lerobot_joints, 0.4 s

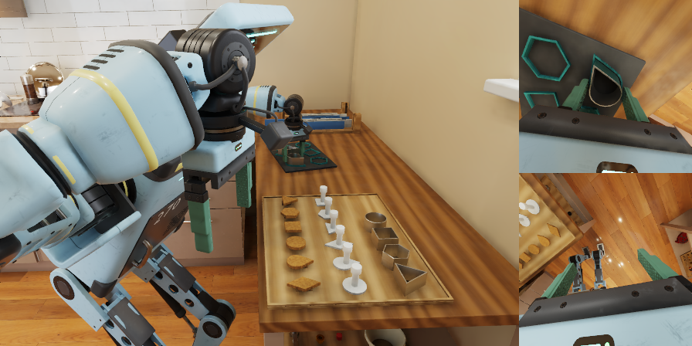R joints 159 57 -87 118 125 -109 68, 378 -261 296, 0 0 -100, 0 -100 0, 110. L joints 118 125 -91 115 -90 84 -58, 211 627 38, 0 1 -100, -75 -67 -1, 60. Torso joints 310. Base. Camera 583 -637 549, -35 85 -40, 93 37 -2
{"right_j1.pos": 159.4, "right_j2.pos": 56.9, "right_j3.pos": -86.7, "right_j4.pos": 117.7, "right_j5.pos": 124.6, "right_j6.pos": -109.1, "right_j7.pos": 67.5, "right_grip.pos": 100, "left_j1.pos": 118.0, "left_j2.pos": 124.8, "left_j3.pos": -90.9, "left_j4.pos": 114.9, "left_j5.pos": -90.1, "left_j6.pos": 83.8, "left_j7.pos": -58.1, "left_grip.pos": 54, "t1.pos": 310.3, "forward.pos": 0.0, "left.pos": 0.0, "turn_left.pos": 0.0}

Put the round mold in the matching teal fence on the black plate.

{"right_j1.pos": 159.4, "right_j2.pos": 56.9, "right_j3.pos": -86.7, "right_j4.pos": 117.7, "right_j5.pos": 124.5, "right_j6.pos": -109.1, "right_j7.pos": 67.5, "right_grip.pos": 100, "left_j1.pos": 118.0, "left_j2.pos": 123.2, "left_j3.pos": -81.2, "left_j4.pos": 116.2, "left_j5.pos": -85.9, "left_j6.pos": 92.7, "left_j7.pos": -54.6, "left_grip.pos": 54, "t1.pos": 310.7, "forward.pos": 0.0, "left.pos": 0.0, "turn_left.pos": 0.0}
